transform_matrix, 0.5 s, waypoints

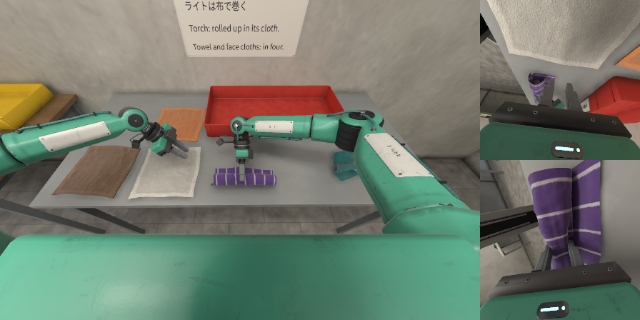R 455 -7 35, -67 -1 -74, 74 0 -67, 32. L 521 225 111, 1 -53 -85, 100 1 0, 24. Base. Head 0 55. Camera 128 2 626, 57 0 -82, 0 -100 0
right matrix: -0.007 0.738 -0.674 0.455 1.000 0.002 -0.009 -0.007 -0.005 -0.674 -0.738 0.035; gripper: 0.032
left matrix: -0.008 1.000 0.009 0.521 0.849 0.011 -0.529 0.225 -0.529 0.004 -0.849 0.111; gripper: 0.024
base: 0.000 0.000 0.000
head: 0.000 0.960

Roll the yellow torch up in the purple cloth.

right matrix: -0.008 0.540 -0.842 0.454 1.000 0.001 -0.009 -0.007 -0.004 -0.842 -0.540 0.035; gripper: 0.028
left matrix: -0.007 1.000 0.009 0.521 0.848 0.011 -0.529 0.226 -0.529 0.004 -0.848 0.110
